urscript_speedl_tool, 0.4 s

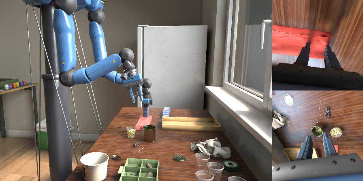R 6 235 1097, 25 97 -5, -95 25 17, 31. L 70 440 1540, -1 100 1, 18 0 98, 39. Base. Camera 1215, 0 17 99, 100 0 0

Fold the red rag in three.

speedl(in_tool([0.011, -0.003, -0.005, 0.03, 0.00, -0.01]), a=5) # right
rq_move(172) # right
speedl(in_tool([-0.001, 0.000, 0.020, 0.00, 0.00, 0.00]), a=5) # left
rq_move(148) # left
set_base([0.000, 0.000, 0.000])
